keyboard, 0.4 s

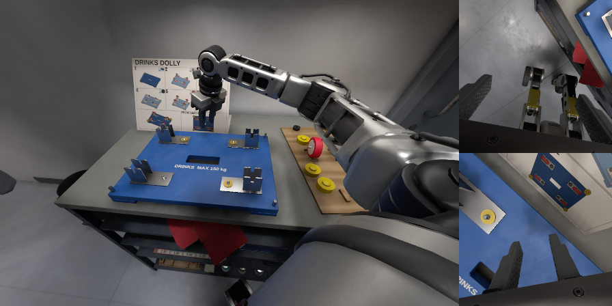R -84 290 496, -19 97 17, 65 0 76, 36. L -327 150 80, 0 100 0, 83 0 56, 110. Base. Head -34 42. Camera 1258, 0 67 74, 100 0 0

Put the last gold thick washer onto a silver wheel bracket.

R> d94 r9 w17 e4
